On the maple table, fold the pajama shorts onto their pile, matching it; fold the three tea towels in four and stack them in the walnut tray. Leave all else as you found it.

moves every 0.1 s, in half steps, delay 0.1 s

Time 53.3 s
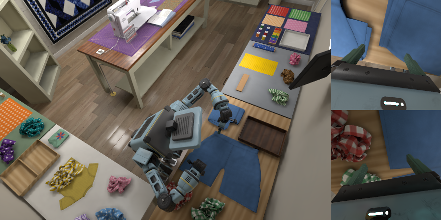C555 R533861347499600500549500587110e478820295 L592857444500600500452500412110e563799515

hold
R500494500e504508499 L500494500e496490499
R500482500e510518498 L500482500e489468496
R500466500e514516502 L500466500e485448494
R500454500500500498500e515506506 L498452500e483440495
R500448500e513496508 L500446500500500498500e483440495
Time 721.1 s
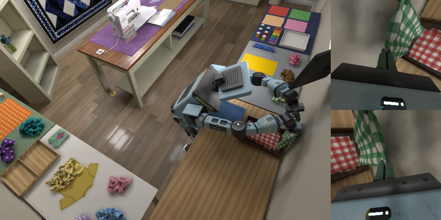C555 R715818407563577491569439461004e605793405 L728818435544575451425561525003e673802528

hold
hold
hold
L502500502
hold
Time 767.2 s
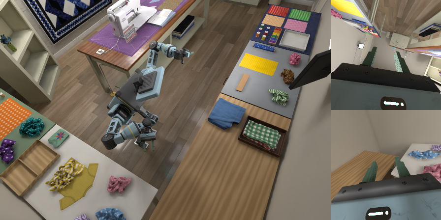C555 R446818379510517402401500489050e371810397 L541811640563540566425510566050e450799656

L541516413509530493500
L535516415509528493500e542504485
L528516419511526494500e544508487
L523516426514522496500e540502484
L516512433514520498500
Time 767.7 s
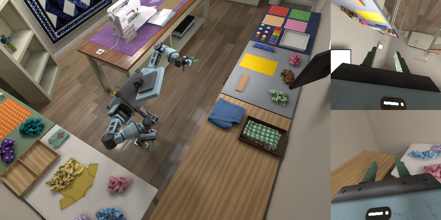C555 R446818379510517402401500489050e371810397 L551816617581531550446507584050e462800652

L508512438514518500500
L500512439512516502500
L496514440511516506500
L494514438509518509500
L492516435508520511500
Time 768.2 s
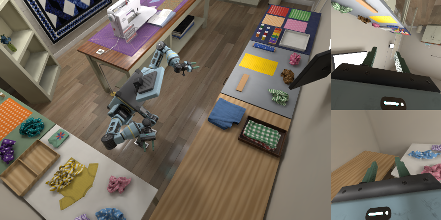C555 R446818379510517402401500489050e371810397 L553819600588526540460496592050e468794645

L489516433504522514500
L487516429503524516500
L484516428501528516500
L484518426501530516500
L482518428498530514500
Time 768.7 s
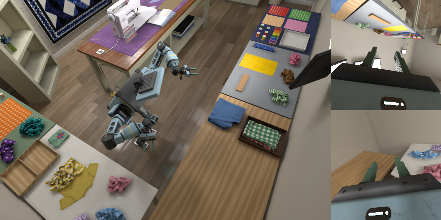C555 R446818379510517402401500489050e371810397 L550823581591536521482488598050e471789639

L482516428496530515500
L483514430494532513500
L483512432494532511500
L482512436493530509500
L482512440493530507500e515514504
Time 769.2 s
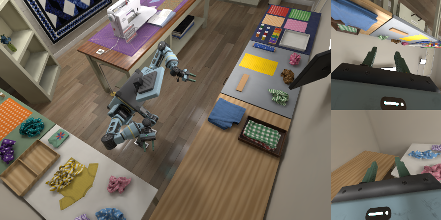C555 R446818379510517402401500489050e371810397 L545828561588547494511491599050e473789636

L483510446493528505500e517518503
L486508452492524503500
L487506459492520503500
L489506467494516503500
L492504477496512501500
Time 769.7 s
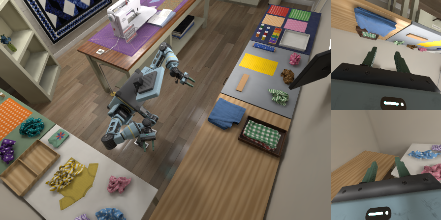C555 R446818379510517402401500489050e371810397 L541830547582550471535498594050e476791637

L496502486498508500500
hold
hold
L500500500
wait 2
B500500494
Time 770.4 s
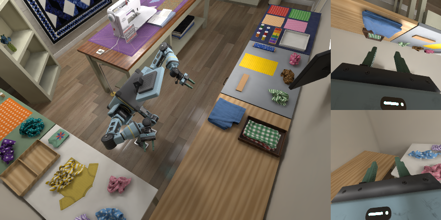C555 R446818379510517402401500489050e371810397 L540831544579550465540500592050e477792637

B500500484
B500500471
B500500460
B500500450
B500500442
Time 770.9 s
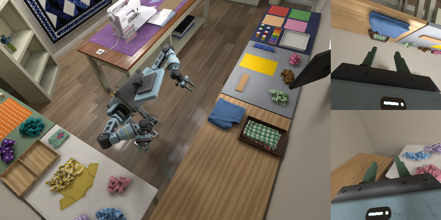C555 R430818373501517401400500499050e354810400 L540831529575550458549500587050e488792625

B500500434
B500500428
B500500424
B500500422
B500500422
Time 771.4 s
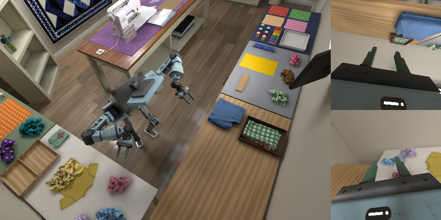C555 R390818367478517404402500522050e325810409 L533831493564550442568500574050e503792601

B500500423
B500500426
B500500432
B500500439
B500500447
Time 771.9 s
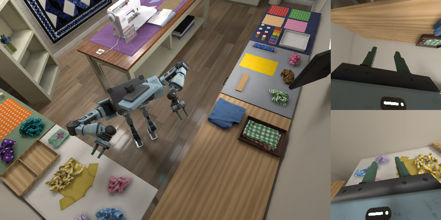C555 R338818373450517415414500550050e286810435 L512831450543550425587500550050e516792559

B500500456
B500500467
B500500478
B500500490
hold
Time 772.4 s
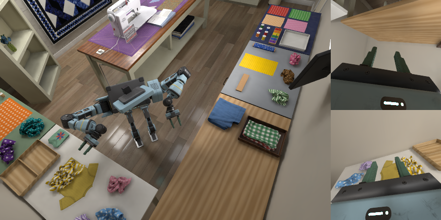C555 R316818381440517422421500561050e275810446 L498831434533550420593500538050e518792545

hold
R496502501502500498500 B500500500
R490506504505500495500
R485508506509500493500e485516506
R479512509513500490500e481526507
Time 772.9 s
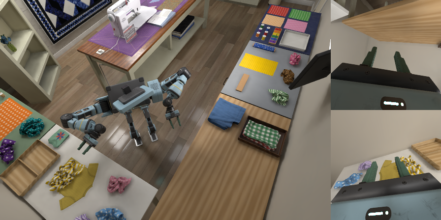C555 R315819381440519422421500561050e274811447 L499831434533550420593500538050e518792545

R474516512518500487500e474530512
R468518513522500484500e474532514
R464518516521502482500e472532517
R462520516523502482500e475524520
R464520516523502482500e475520522
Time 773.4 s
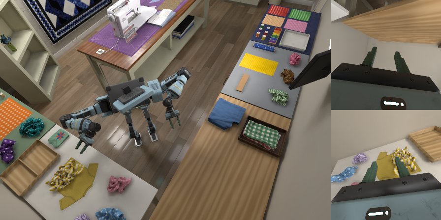C555 R307824385444542429421500562050e266820451 L498831434533550420593500538050e518792545

R464520518523500482500e477522522
R466520518523500482500e479524520
R468518515521502482500
R472516513520502485500
R476512512517500489500
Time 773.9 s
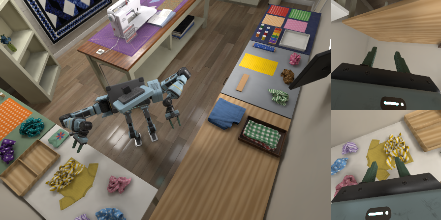C555 R298829389453565440422500563050e261825457 L498831434533550420593500538050e518792545

R483508509511500492500
R491504506507502495500
R496502503
hold
hold
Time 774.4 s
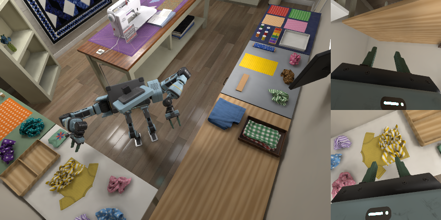C555 R295830391456572446422500563050e260826458 L499831434533550420593500538050e518792545

hold
hold
R500500500
R498500500
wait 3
R508502501502496500500
R517504503502494500500
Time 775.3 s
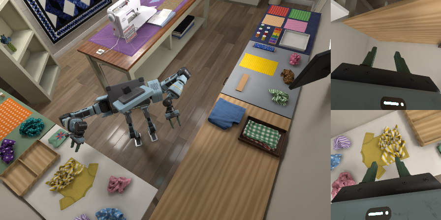C555 R294831391456572446422500563050e260826458 L499831434533550420593500538050e518792545

R531504505504490499500
R545506505506486497497
R560510509506482497500e517498477
R571512511508478497500e520498473
R581514511508472499500
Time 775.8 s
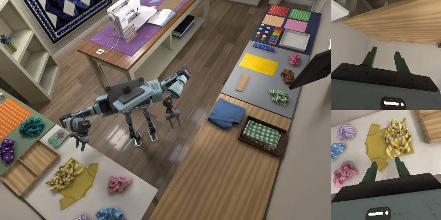C555 R308833393466576444414498550050e263825453 L498831434533550420593500538050e518792545

R589514512508470497500
R597516513508468497500
R601516514506466497497
R605516514504464497500e533484468
R606516516504464497500e536480470
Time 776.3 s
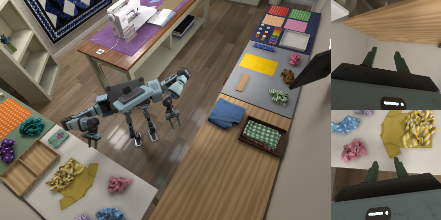C555 R332837396483579441403498525044e270822446 L499831434533550420593500538050e518792545

R604514516502464498500
R604514516500464498500
R600514515500466498500
R593514513498468498497
R585510511495472497500e539492476
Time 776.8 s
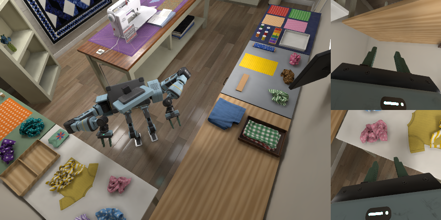C555 R362841401505579439401499490043e284818435 L499831434533550420593500538050e518792545

R577510510495474497497e535492480
R564508510496478499500e532492483
R552508508496482499500e528498485
R537504504498488498500
R523504502500492500500
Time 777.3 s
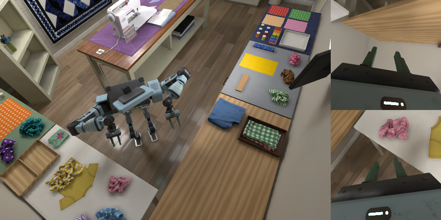C555 R377843403517577438404500473040e291816431 L499831434533550420593500538050e518792545

R511500502
hold
hold
hold
B502499497
B508496489
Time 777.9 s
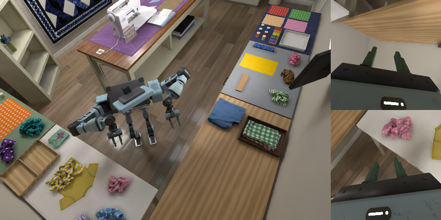C555 R379843403519577439404500470040e293816430 L498831434533550420593500538050e518792545

B517493478
B526488467
B534484456
B540480446
B546477438
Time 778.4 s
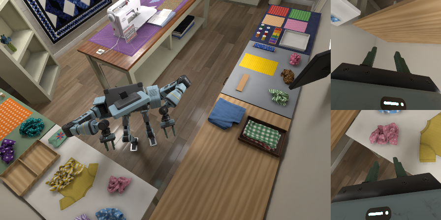C555 R358843389510577437401500484040e276816428 L480831403521550416597500525050e514792510

B551474432
B555472427
B557470423
B558469422
B558469422
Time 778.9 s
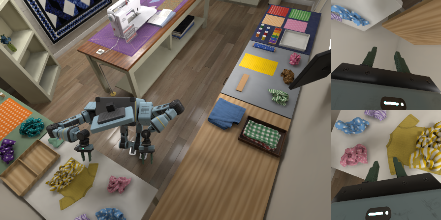C555 R315843371494577436400500509040e249816428 L437831355500550414600500500050e499792457

B557470424
B554472427
R500500502498500500500 B550474432
B545477439
B539481448
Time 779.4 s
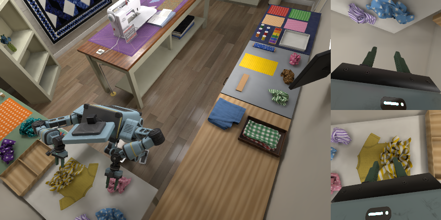C555 R263843364477577440406500535040e214816437 L376831315477550417596500473050e462792396

B532485457
B525489468
B516493479
B507496490
hold
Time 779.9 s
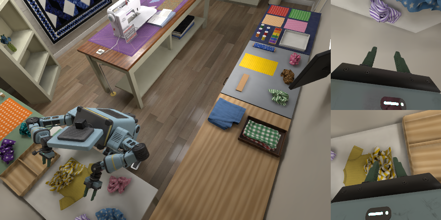C555 R238844365470577443412500547040e197817446 L344831303466550420592500461050e436792367

hold
hold
hold
hold
hold
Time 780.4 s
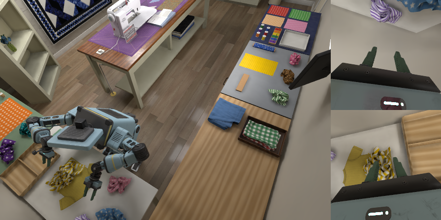C555 R238843366470576443412500547040e197817446 L344831303466550420592500461050e436792368

hold
R497504496500502498500
R495510493501504496500
R492520487503510491500
R489528482504514489500
R484534476504516485500
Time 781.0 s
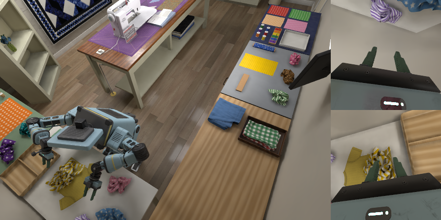C555 R237846364470578446414503552040e197818445 L344831303466550420592500461050e436792368

R481540473503520483500
R479544469505524483500
R481548467507524481500
R478552465507526481500
R476552465505528483500
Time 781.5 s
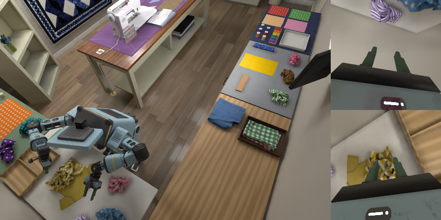C555 R232858356474586456428513568040e197823440 L344831303466550420592500461050e436792368

R478550465505528483500e510516472
R478548465505528483500
R479546469506526485500
R481544473506524489500
R484536474507520491500
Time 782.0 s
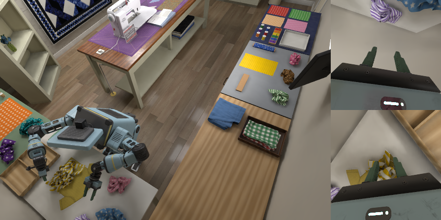C555 R226871347477592467450518585040e200829432 L344831303466550420592500461050e436792368

R486528478505516491500
R492520485503512493500
R494512491502508498500
R497506496
hold
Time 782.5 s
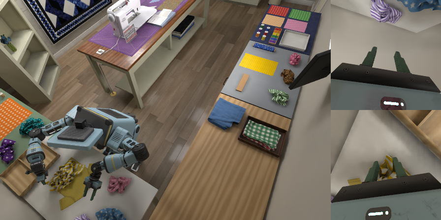C555 R223877342478594474462517591040e202832427 L344831303466550420592500461050e436792368

hold
hold
R498504500
R498510502500500498504
R499518504
R497522505
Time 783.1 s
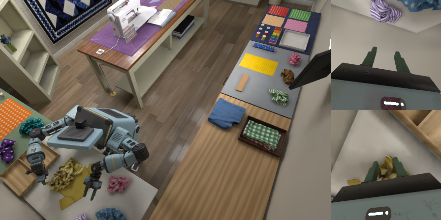C555 R223879343479594473462517591044e202834428 L344831303466550420592500461050e436792368

R497526505
R499526504
R500526502
R498526498
R497528496
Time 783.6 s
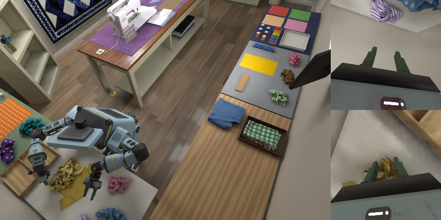C555 R222886344479594473462517591044e201837429 L344831303466550420592500461050e436792368

R497528496
R500522498
R500514498
R500508498
hold
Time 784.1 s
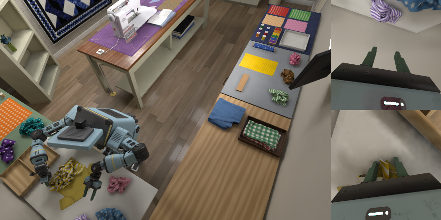C555 R222891343479594473462517591044e201840428 L344831303466550420592500461050e436792368

hold
R500504500500500500488
hold
hold
hold
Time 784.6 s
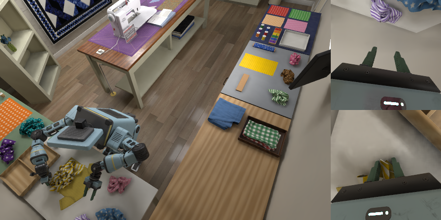C555 R222892343479594473462517591033e201840428 L344831303466550420592500461050e436792368

R500502498500500500486
hold
R500500500
R500498500500500500497
R500498500500500500491
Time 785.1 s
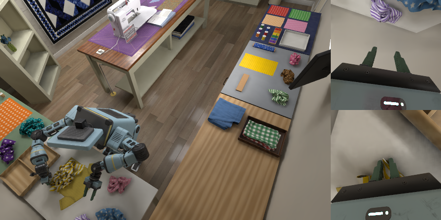C555 R222892343479594474462517591016e201840428 L344831303466550420592500461050e436792368

hold
R500500500500500500509
hold
hold
hold
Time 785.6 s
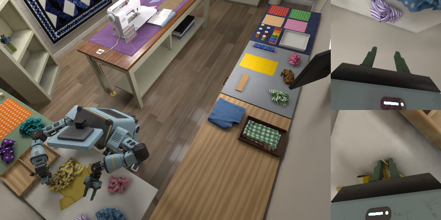C555 R222892343479594474462517591018e201840428 L344831303466550420592500461050e436792368

R500500500500500500482
hold
hold
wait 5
R500498500
R500494502
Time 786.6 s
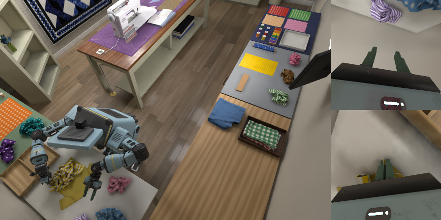C555 R222892343479594474462517591003e201840428 L344831303466550420592500461050e436792368

R502488502e500486500
R502482502
R505476503
R505474503
R505474503
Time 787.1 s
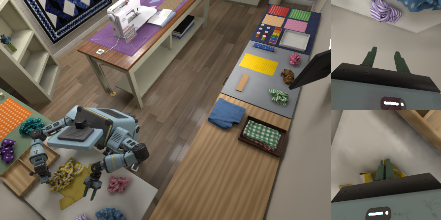C555 R223887344479594474462517591003e201836428 L344831303466550420592500461050e436792368

R505476503
R503478504
R502480502
R502486502
R502492502
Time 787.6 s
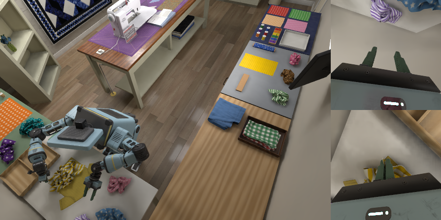C555 R224881344479594474462517591003e201834428 L344831303466550420592500461050e436792368

R500496500
R500498500
hold
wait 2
R502494500
R504484501
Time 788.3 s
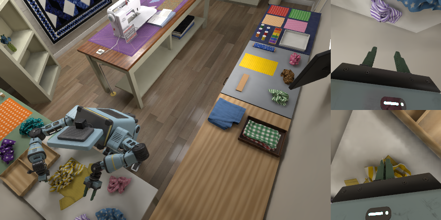C555 R224880344479594474462517591003e201834428 L344831303466550420592500461050e436792368

R507472505
R509462509
R512454510
R514450510
R514450510
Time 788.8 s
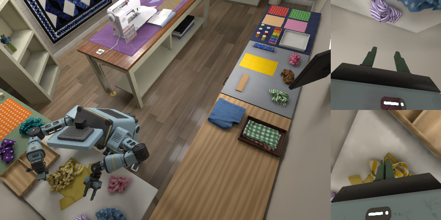C555 R226871346479594474462517591003e202829429 L344831303466550420592500461050e436792368

R513450508
R515448508498500502500
R518444509497498505500e505466505
R520440511497494505500
R522434511495492507500
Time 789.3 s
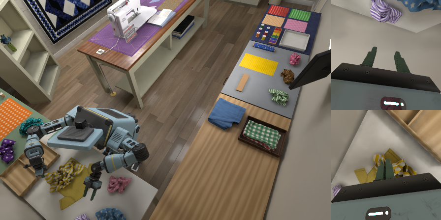C555 R230856349477593472460518590003e203821429 L344830303466550420592500461050e436792368

R524432508493492509500
R524430508492490511500
R522432509492490511500
R522436509492490511500
R520444509493490509500
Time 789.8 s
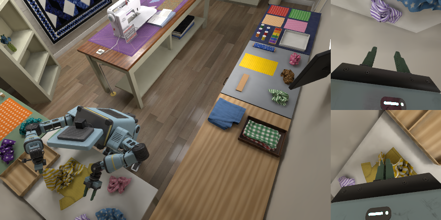C555 R237838351472589463451520585003e206812429 L344831303466550420592500461050e436792367

R517452507493492509500
R513466504495494507500
R508478501497496505500
R502490500
hold
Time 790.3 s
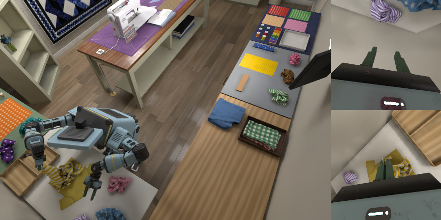C555 R240828352468585458445520581003e208808429 L344831303466550420592500461050e436792368

hold
hold
hold
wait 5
R502492502498500500500e501492506
R505484503496498503500e503486508
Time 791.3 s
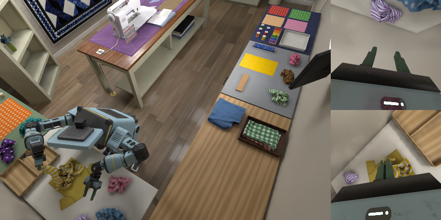C555 R240828352468585458445520581003e208808429 L344831303466550420592500461050e436792368

R509470505492496503500
R511458504488496504500
R513444506485496506500
R517436505483494507500
R519428507481494507500
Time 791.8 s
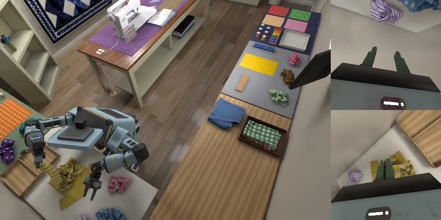C555 R242819353467580450442525578003e209804432 L344831303466550420592500461050e436792368

R519424507481494507500
R519418507479494507500
R519418505477494508500
R519418503477494508500e515468516
R518420501479494505500
